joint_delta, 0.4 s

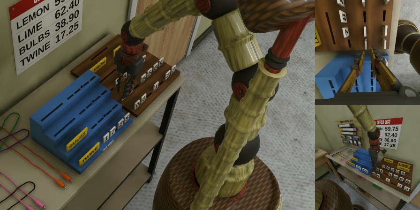R joints 2 8 36 103 1 34 -106, 514 -14 90, 0 1 -100, -98 -22 -1, 18. Torso joints 261. Camera -227 766 1302, 39 -52 -76, -66 -73 17

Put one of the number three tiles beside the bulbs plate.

R516515502487491493491500
